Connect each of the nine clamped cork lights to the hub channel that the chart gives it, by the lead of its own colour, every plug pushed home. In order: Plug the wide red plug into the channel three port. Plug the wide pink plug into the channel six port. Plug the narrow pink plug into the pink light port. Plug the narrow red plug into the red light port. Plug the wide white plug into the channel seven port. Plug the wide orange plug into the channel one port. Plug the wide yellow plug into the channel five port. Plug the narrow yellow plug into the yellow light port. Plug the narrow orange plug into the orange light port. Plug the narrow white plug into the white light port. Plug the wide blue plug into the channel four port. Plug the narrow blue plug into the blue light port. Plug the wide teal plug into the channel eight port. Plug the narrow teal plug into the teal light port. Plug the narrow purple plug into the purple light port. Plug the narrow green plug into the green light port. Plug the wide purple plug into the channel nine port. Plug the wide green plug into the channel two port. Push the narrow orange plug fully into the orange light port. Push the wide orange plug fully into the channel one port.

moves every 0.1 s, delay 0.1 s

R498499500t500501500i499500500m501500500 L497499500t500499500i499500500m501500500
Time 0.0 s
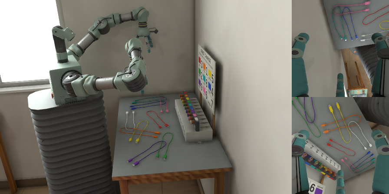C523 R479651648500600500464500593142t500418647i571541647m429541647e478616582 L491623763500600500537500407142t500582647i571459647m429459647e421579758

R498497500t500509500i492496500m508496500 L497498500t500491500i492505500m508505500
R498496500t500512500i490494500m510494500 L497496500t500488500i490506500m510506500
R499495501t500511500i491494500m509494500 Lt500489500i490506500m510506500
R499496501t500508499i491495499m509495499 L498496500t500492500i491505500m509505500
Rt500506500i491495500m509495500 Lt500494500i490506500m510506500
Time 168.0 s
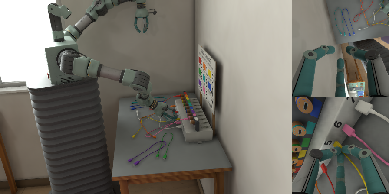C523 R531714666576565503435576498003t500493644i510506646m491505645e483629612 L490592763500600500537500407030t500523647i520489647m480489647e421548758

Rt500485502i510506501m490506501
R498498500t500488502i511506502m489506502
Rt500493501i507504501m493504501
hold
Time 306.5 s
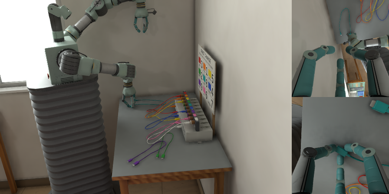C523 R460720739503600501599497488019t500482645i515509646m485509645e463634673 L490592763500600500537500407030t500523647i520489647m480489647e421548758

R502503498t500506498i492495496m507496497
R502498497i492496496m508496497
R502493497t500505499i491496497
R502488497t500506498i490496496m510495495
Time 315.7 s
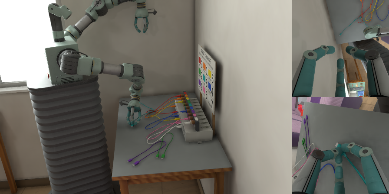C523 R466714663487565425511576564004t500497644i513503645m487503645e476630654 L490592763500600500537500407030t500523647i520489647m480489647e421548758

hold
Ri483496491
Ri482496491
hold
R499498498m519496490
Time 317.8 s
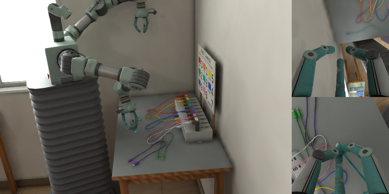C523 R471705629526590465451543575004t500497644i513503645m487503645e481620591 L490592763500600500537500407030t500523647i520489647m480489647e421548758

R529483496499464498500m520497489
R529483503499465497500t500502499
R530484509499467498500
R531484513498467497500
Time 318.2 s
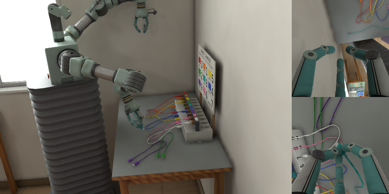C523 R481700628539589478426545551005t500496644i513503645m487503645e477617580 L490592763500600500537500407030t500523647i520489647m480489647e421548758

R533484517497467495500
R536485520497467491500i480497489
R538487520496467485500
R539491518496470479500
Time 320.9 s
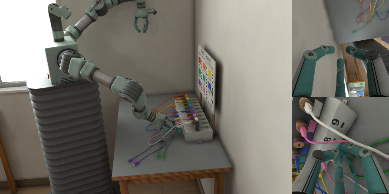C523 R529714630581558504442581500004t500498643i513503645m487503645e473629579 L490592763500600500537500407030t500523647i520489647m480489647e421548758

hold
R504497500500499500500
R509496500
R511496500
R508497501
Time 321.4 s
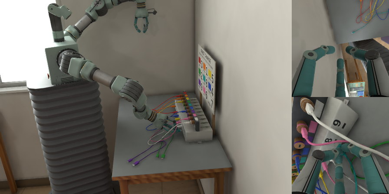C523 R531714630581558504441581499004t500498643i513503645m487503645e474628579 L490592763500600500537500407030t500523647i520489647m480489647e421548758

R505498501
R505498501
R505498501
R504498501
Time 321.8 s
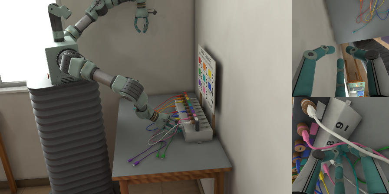C523 R533714630581559504441581499004t500498643i513504645m487503645e474628580 L490592763500600500537500407030t500523647i520489647m480489647e421548758

R503498501
R503498500500500500500
hold
R502498500
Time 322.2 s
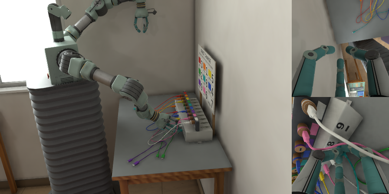C523 R534714630581559505441581499003t500498643i513504645m487504645e474628580 L490592763500600500537500407030t500523647i520489647m480489647e421548758

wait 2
R503498500t500510494i478491487m522491487
R505498500t500511493i477490486m523491486
R506498501i477490485m524490485
R506498501
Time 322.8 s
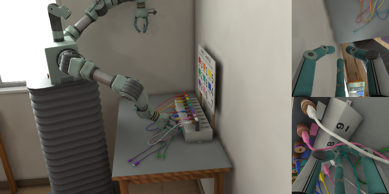C523 R534714630580559505441581499002t500500643i513504645m487504645e475628580 L490592763500600500537500407030t500523647i520489647m480489647e421548758

Rt500510493i477490485
Ri478491486m522491486
R502498500t500501498i484495491m516495491
R500498500500500500500t500487504i496502498m504502498
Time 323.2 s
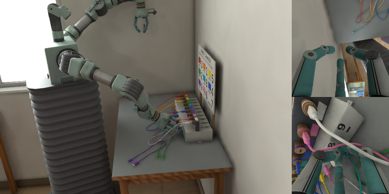C523 R535714630581559504441581499003t500504639i512501644m488501644e475627581 L490592763500600500537500407030t500523647i520489647m480489647e421548758

R495498500499500501500t500479507i505507502m495507502
R490499500499500503500t500480507i507508502m493508502
R485500500498500505500t500477507i506507503
R484500500498500505500t500497503i501505501m499504501
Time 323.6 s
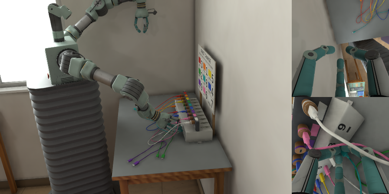C523 R534714630579561504439580499017t500485645i516506646m484506646e475627580 L490592763500600500537500407030t500523647i520489647m480489647e421548758

R488499500499500504500t500507498i491497497m510497497
Rt500518493i481491491m519491491
Rt500520489i476487485m524487485
R498499501t500499502i503502503m497502503
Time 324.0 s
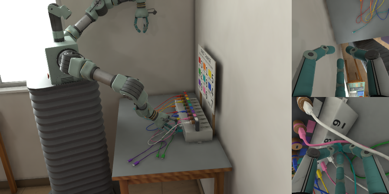C523 R530714630577564503436577498000t500492643i507504642m493503642e475626579 L490592763500600500537500407030t500523647i520489647m480489647e421548758

Rt500497502i503502503m497502503
Rt500504498i494497497m506497497
Rt500498501i502502502m498502502
Rt500505498i494497497m506497497
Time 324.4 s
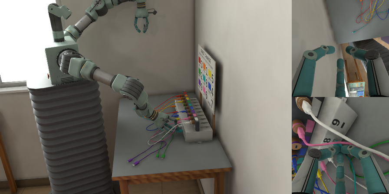C523 R530714630577564503436577498001t500492644i508504644m492504644e475626579 L490592763500600500537500407030t500523647i520489647m480489647e421548758

Rt500510495i487493492m513493492
Rt500514492i483490488m517490488
Rt500511494i485491490m516491490
Rt500509495i487493491m514493491
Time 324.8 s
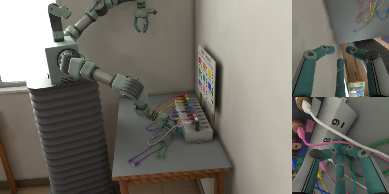C523 R530714630577564503436577498000t500494643i507503644m493503644e475626579 L490592763500600500537500407030t500523647i520489647m480489647e421548758

Rt500508496i488494492m513494492
R500498500t500507496i489494493m511494493
R503498500t500506497i490495494m511495494
R508497500m510495494
R513497500i491495495m509495495
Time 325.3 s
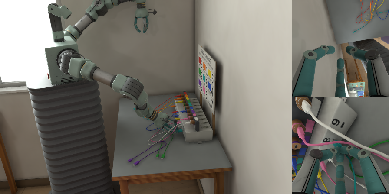C523 R531714630577564503436577498000t500493644i506504644m494504644e475626580 L490592763500600500537500407030t500523647i520489647m480489647e421548758

R515498501t500505498i492495496m508496496
R511499501i493496496m507496496
R506498501t500496502i503502502m497502502
R499498500499500500500t500500501i499499499m502499499
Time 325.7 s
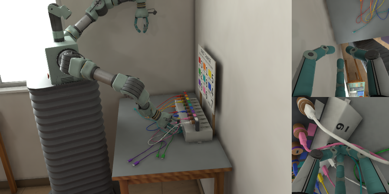C523 R535714630577564503436577498001t500492645i507504645m493504645e475626581 L490592763500600500537500407030t500523647i520489647m480489647e421548758

R493498500t500502499i496497498m505497498
R490498500i496498498m504498498
R490499500t500502499i497498499m503498499
R492499500t500499500i499500500m501500500
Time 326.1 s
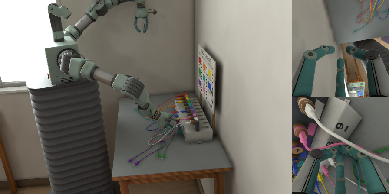C523 R533714630577564503436577497000t500492645i507504645m493504645e475626580 L490592763500600500537500407030t500523647i520489647m480489647e421548758

Rt500493501i506503501m494504501
Rt500487501i511507501m489507501
Rt500487501i512507501m488507501
Ri509505501
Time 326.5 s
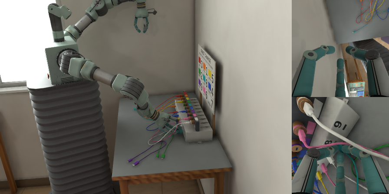C523 R532714630577564503436577497020t500481646i515509646m485509646e475626580 L490592763500600500537500407030t500523647i520489647m480489647e421548758

hold
hold
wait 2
R496503501500502490500
R494509501501503480500
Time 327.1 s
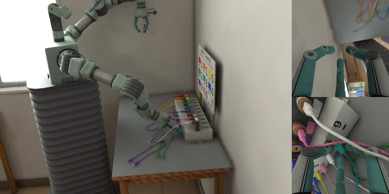C523 R532714630578563503437578498029t500478647i519511646m481511646e475627580 L490592763500600500537500407030t500523647i520489647m480489647e421548758

R491514502501504472500
R491513502501503470500t500504500i497498500m503498500
R491509503501502477500t500512500i490495500m510495500
Rt500509500i492496500m508496500
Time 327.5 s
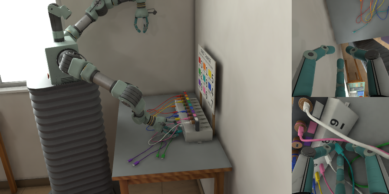C523 R531718630591541500459591500026t500479647i519510646m482510646e470642584 L490592763500600500537500407030t500523647i520489647m480489647e421548758

Rt500505498i493496497m507497497
Rt500503500i498499500m502499500
R499499500500500499500t500504498i495498498m505498498
Rt500511496i488493494m512493494
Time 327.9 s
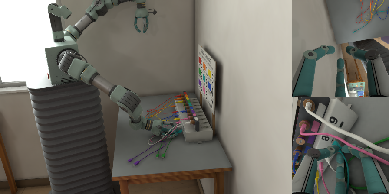C523 R530718630594534500466594500009t500488646i511506645m489506646e469645585 L490592763500600500537500407030t500523647i520489647m480489647e421548758

Rt500501501i499500501m501500501
Rt500503499i496498498m504498498
Rt500504498i494497497m506497497
hold
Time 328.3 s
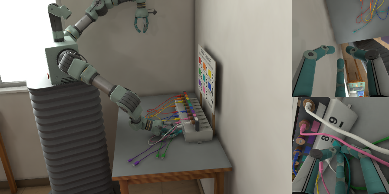C523 R530719630594534500466594500004t500491646i509505646m491505646e469645585 L490592763500600500537500407030t500523647i520489647m480489647e421548758

R500498501t500503499i495497498
R501497501500500501500m506497497
R502494500500500506500e508486500
R502490499500499513500i495497497
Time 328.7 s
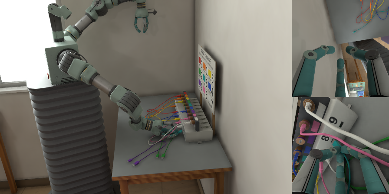C523 R530718630594535500465594500002t500493645i509505646m491505645e469644585 L490592763500600500537500407030t500523647i520489647m480489647e421548758

R502488499500498518500
R502487499499497521500
R503487499499497521500i495497498m505497498
R504487499499497521500t500501499i496497498m504497498
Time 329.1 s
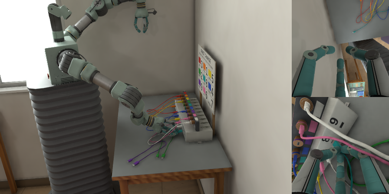C523 R530716630586551501449586499002t500493645i509505646m491505645e473633581 L490592763500600500537500407030t500523647i520489647m480489647e421548758

R507489500500498515500i496498498
R510492500500499509500t500500501i497498498m503498498
R513495501t500500501
R516496501i496497498m504497498
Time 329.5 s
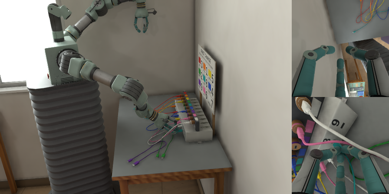C523 R531715630577564503436577498004t500493645i509507646m491507646e475626580 L490592763500600500537500407030t500523647i520489647m480489647e421548758

R514496501i496496498
Rt500496501i500497500m500497500
Ri500496500m500496500
Ri500495500m500495500
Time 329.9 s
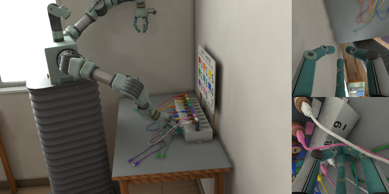C523 R533715630576565503435576498008t500492646i510509646m490509646e475626581 L490592763500600500537500407030t500523647i520489647m480489647e421549758

Ri500494500m501494500
Ri500493500m501493500
Ri500492500m501492500
Ri500491499m500491499
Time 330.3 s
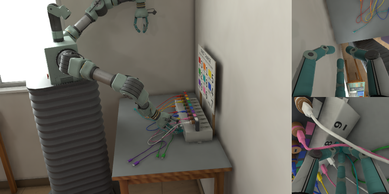C523 R533715630575566503434576498009t500489646i510509647m491509647e475626581 L490592763500600500537500407030t500523647i520489647m480489647e421549758

Ri499491499m500491499
R504496500i499491499
R500496500i499491499m500491499
R498497500
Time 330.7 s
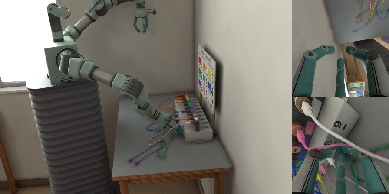C523 R533714630576566503435576498006t500489646i510507647m491506647e475626580 L490592763500600500537500407030t500523647i520489647m480489647e421549758

R497497500t500496500i503494499m496495499
Rt500488500i511501499m488502499
Ri513504499m486505499
Ri513506499m488507499
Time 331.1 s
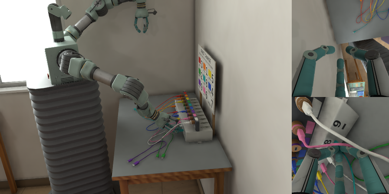C523 R532714630576564503436576498016t500483646i514503646m485503646e475626580 L490592763500600500537500407030t500523647i520489647m480489647e421549758

Ri506507500m496507500
Ri500506501m501505501
hold
Rt500503499i497501499m503501499
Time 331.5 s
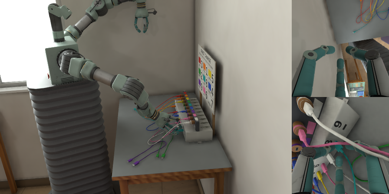C523 R532714630577564503436577498031t500478646i522510646m479511646e475626580 L490592763500600500537500407030t500523647i520489647m480489647e421548758

Rt500507498i493497497m507497497
Rt500508498i492496497m507496497
Rt500504498i495498498m505497498
Rt500494501i503503502m496502502
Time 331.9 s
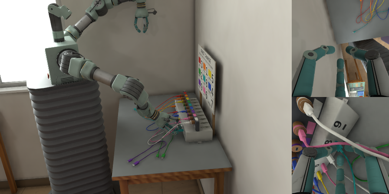C523 R532714630577564503436577498018t500484645i515508644m485508644e475626580 L490592763500600500537500407030t500523647i520489647m480489647e421548758

Rt500492502i505503503
R498497501t500492503i506504503m494504503
R493491502t500496501i504502501
R486481503e501490496
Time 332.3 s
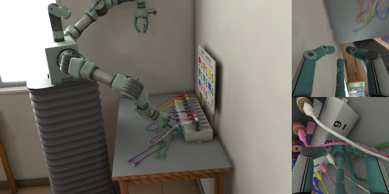C523 R532714630577564503436577498030t500477647i519511647m480511646e475626579 L490592763500600500537500407030t500523647i520489647m480489647e421548758

R476469507
R467459512500500501500
R459454518500500506500
R454452522499500513500
